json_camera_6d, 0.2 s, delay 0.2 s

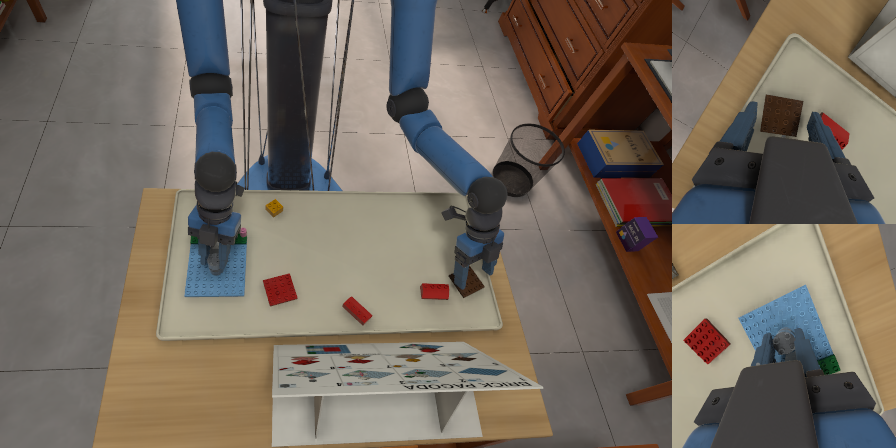R -263 76 965, -18 77 61, -97 -22 0, 30. L 320 118 1035, 7 79 61, -88 34 -34, 73. Base. Camera 949, 12 -52 -84
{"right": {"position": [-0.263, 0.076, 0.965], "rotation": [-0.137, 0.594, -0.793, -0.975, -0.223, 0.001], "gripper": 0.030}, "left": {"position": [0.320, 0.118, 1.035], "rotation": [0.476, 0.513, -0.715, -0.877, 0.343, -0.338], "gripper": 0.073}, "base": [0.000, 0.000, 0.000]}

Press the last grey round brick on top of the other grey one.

{"right": {"position": [-0.264, 0.078, 0.970], "rotation": [-0.145, 0.592, -0.793, -0.973, -0.230, 0.006], "gripper": 0.000}, "left": {"position": [0.320, 0.118, 1.035], "rotation": [0.476, 0.513, -0.715, -0.877, 0.343, -0.338], "gripper": 0.073}, "base": [0.000, 0.000, 0.000]}
